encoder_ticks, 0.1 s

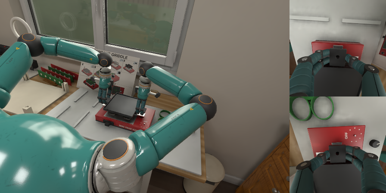R joints 114 70 -73 104 101 -93 -119, 504 -189 111, 0 0 -100, -100 1 0, 34, tips 0 -26 145, 12 25 146, -12 25 146. L joints 137 45 -99 90 -65 77 68, 510 23 113, 0 0 -100, 100 -1 0, 34, tips 0 25 145, 12 -25 146, -12 -26 147. Torso joints 385. Base. Camera -126 -317 636, 81 16 -56, 26 -96 11
3344,2842,1222,3235,3199,995,700,34,0,-26,145,12,25,146,-12,25,146,3607,2557,927,3077,1306,2928,2823,34,0,25,145,12,-25,146,-12,-26,147,385,0,0,2048

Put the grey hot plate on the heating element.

3337,2836,1219,3229,3195,995,686,19,0,0,134,12,4,139,-12,5,140,3598,2560,927,3081,1303,2917,2828,19,0,0,134,12,-4,139,-12,-4,140,385,0,0,2048
